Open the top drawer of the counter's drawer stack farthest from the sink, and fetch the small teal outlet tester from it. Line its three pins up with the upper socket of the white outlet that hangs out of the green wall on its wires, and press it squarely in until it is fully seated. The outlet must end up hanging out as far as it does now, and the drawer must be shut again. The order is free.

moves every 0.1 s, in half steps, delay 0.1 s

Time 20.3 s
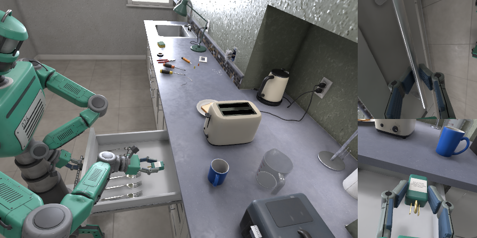C540 R489690387591534525527500404035e430638296 L392725404565574514427567486003e403671466

R498496499
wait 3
R496494499
hold
hold
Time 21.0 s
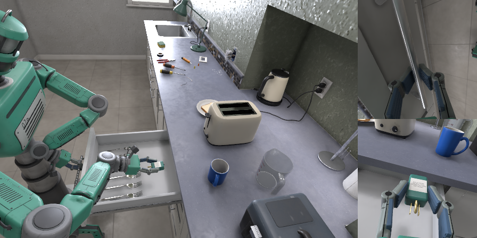C540 R489690387591534525527500404035e430638296 L392725404565574514427567486003e403671466

R498496501
hold
R494494505500498500500 L497492495498500499513
R488488507500492500500
R479478515502484499500 L497492495498500499528
R472468523504474499500
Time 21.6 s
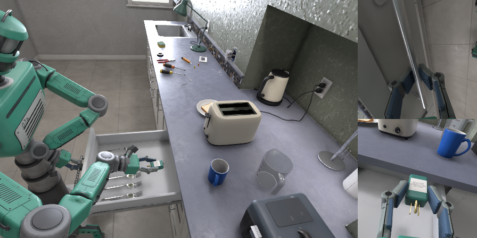C540 R488689388590534529530500405035e430637295 L392725404565575513427567485003e403671466

R464462529505466497500 L502494499
R460460530505462497500 L511498505
R459460534505460497500 L524500509
R458458536504460499500 L540500514
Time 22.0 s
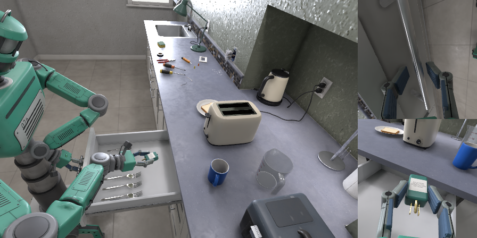C540 R480681393580531551553503415035e426634289 L394724404565575513427567485034e403670466

R461458534504460499500 L565502521501500498500
R461460532504460499500 L588504526501498496500
R461460532507460498500 L603502526502498494500
R459460534507462498500 L613500527502498494500
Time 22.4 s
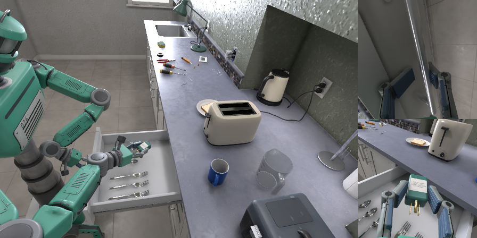C540 R472673400562529573575505434035e422629284 L407725407567573513428568486028e406665473

R459458534505462497500 L615498528500500492500
R459458532504460499500 L615496528500500492500
R459458532504460499500 L613496527500500492500
R457458531507462498500 L615496528500498492497e504482528
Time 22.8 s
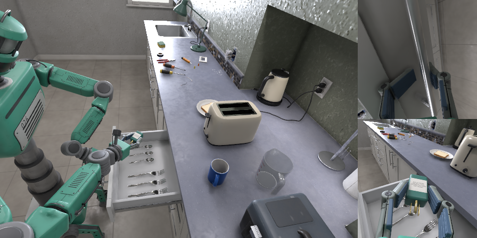C540 R464665406539525588590507458035e420627281 L431725411570570514432572486026e409658481

R457458531507462498500 L615496528502498492500e503488520
R457458531504460499500 L615496528502498492500
R459458532504460499500 L613494527500500492500
R457458531507462498500 L613494527500500492500
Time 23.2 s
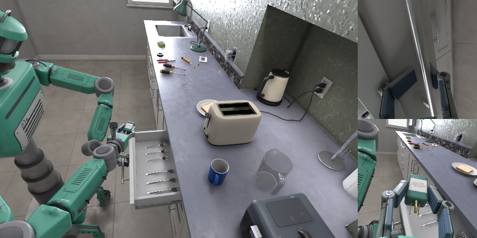C540 R455657413513521597599507485035e421628282 L454725416573566515435575487025e410655485

R457460531507462498500 L615494528500500492500
R458460529504462499500 L613494527500500492500
R463464526504466499500 L613494527500500492500
R468470522504472499500 L613494527500500492500
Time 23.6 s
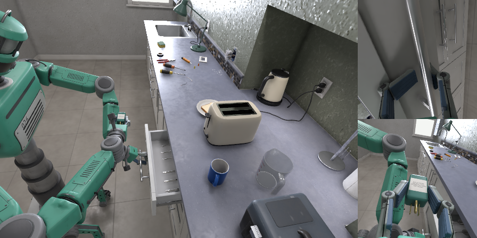C540 R447649419486517597599506513035e424629287 L477725421577562515439578488024e410653484

R479480515504482499500 L607494528502500494500
L599494525502500494500
R495496503500498500500 L585494521500500494508
L568494518
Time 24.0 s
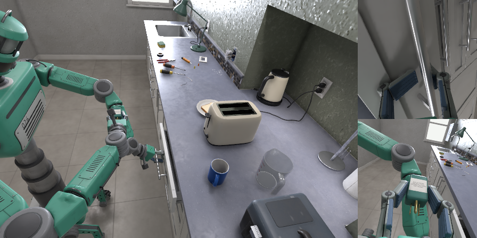C540 R444646421476515596597505524035e427629291 L499725425579559516442581488023e410654478

L550494515
R498496501 L536496511
L526494510
L519496508
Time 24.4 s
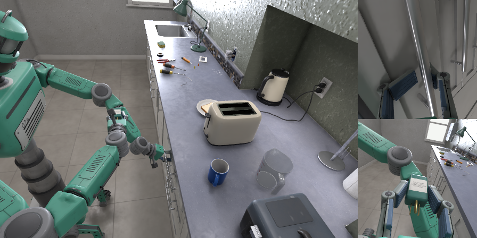C540 R443646421476515596597505524035e427629291 L509725428580558516443581488025e409656472

L510496507
hold
L497496503
hold
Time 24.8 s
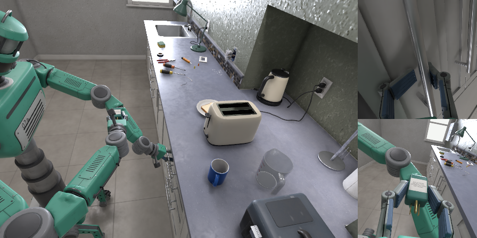C540 R444646421476515596597505524035e427629291 L512725428580558516443581488027e409657469

hold
hold
hold
R497498503 L494496498
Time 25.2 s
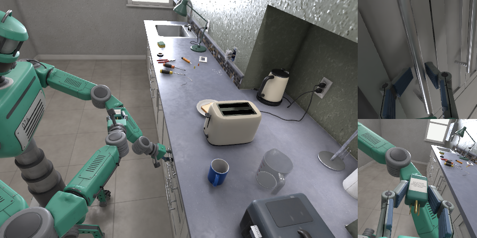C540 R443646421476515596597505524035e427629291 L512725428580558516443581488031e409657469

hold
R497498503
hold
hold
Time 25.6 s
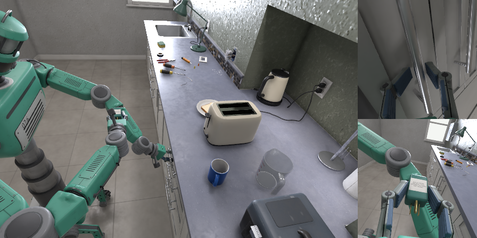C540 R443646421476515596597505524035e427629291 L511725428580558516443581488031e409657469

L486488498500500500510
L474478496500500500505
L454466495e506478543
L437454496498504499507
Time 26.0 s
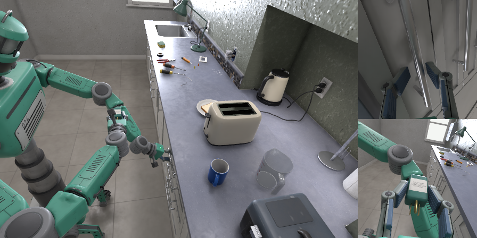C540 R444646421476515596597505524035e427629291 L508723427580558516443582488035e409655472

L422440504497514495500
L416432517496524493497
L413426532495538488500
L412422543492548485500
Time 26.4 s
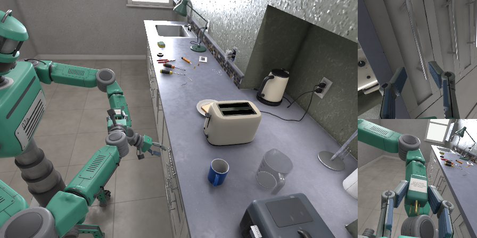C540 R443646421476515596597505524035e427629291 L492710428584555504445584494042e411645491

L408420550491554483500e452452655
L405420551491556483500e433462653
L405420551493558483503e417472646
L407418552493558481500e403480638
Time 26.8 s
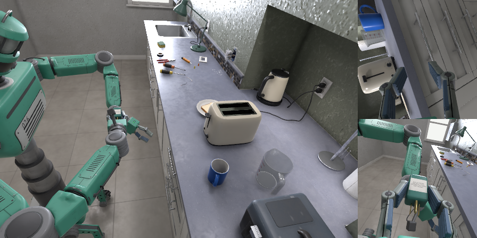C540 R443646421476515596597505524035e427629291 L473694439584543468456590507045e401634523

L405420551491558481500e388488629
L406418549491558481500
L407418547491558483500
L410416544491556483500
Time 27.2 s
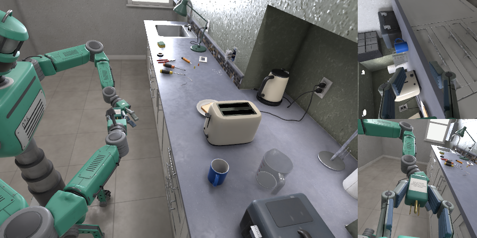C540 R443646421476515596597505524035e427629290 L454677449569530434474595516045e379630550

L419416526494546486500
L434412503495534488500
L453404469498522493500
L468408447499510498500
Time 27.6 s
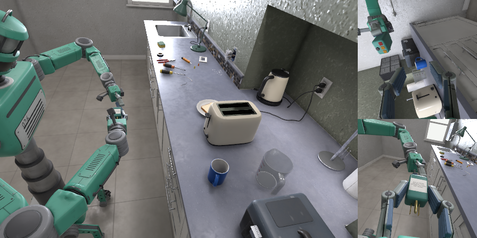C540 R443646422476516596597505524035e427629291 L439660453550521416488598517045e360631562

L483422432
L498446429500502500500
L512472431
L523492438
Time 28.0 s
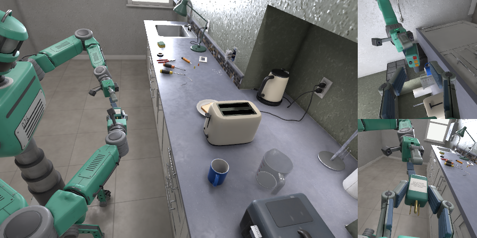C540 R443646422476516596597505524035e427629291 L436646439547521414489598518045e366616557

L524502449
L519506458
L514506469
L508502479500500500465
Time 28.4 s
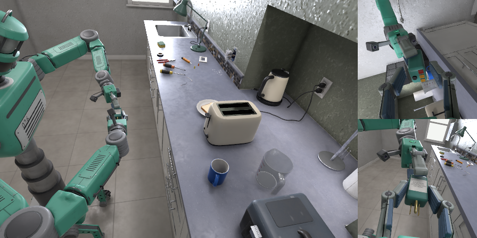C540 R443646421476516596597505524035e427629291 L441647429547521414489598518045e377614549

L503498490
hold
hold
L498498501
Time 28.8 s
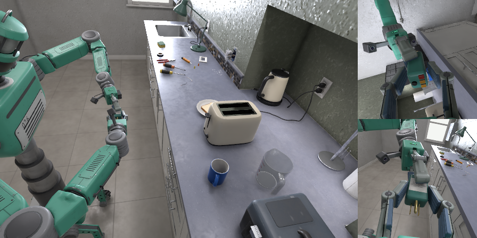C540 R443646421476515596597505524035e427629291 L443647427547521414489598518029e380614546

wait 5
L499496502
hold
hold
hold
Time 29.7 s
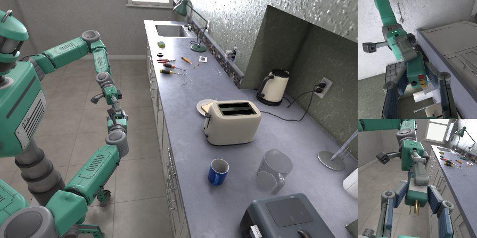C540 R444646422476515596597505524035e427629291 L443647427547521414489598518027e380615547

R496498499500500500534
hold
hold
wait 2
L496498499
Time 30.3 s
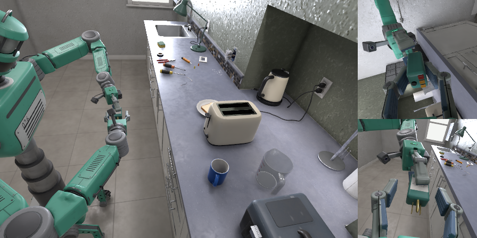C540 R443646421476515596597506524070e427629290 L443647427547521414489598518027e380615547

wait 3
R499496498
R500494485
R505492468
R510490447499502502505e476508462
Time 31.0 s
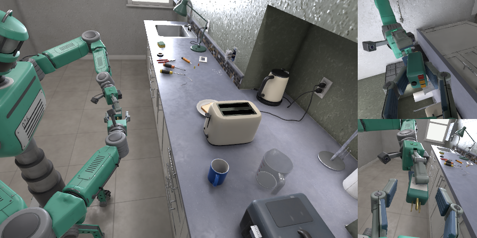C540 R444646419476515596597506524070e426629290 L443647427547521414489598518027e380615547

R512486426500506506500
R514486412500512513510
R512490403503518520500
R511488399503522524505 L498496499
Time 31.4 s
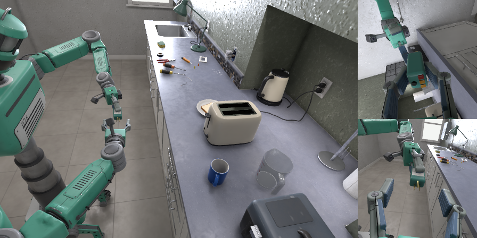C540 R447644403481514597598512517080e418629278 L443647427547521414489598518027e380615547

R510488397503524526500e419506428
R509486398503524526503e419508436
R509488400503522526500
R509488415502518521500
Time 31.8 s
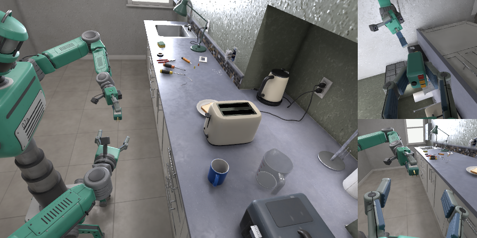C540 R450642381497509600595530500087e401631263 L443647427547521414489598518027e380615547

R506492439501514517500
R503494468499508510500
R501496490499504504500
hold
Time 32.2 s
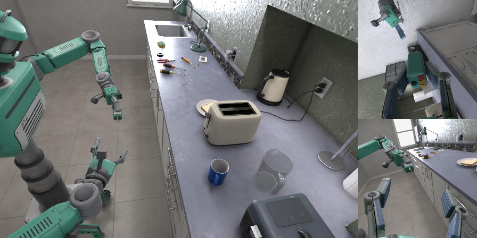C540 R451641369505509599591540492087e389631256 L443647426547521414489598518027e380615547

hold
hold
B501501500
B503504500
B505509500
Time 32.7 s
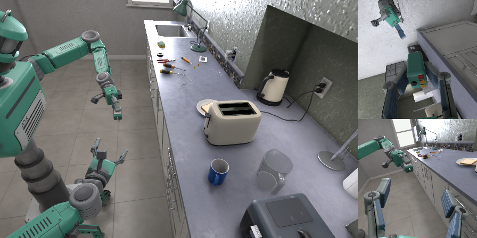C540 R451641369505509599591540492087e389631256 L443647427547521414489598518027e380615547

B508514500
B512519500
B515524500
B518529500
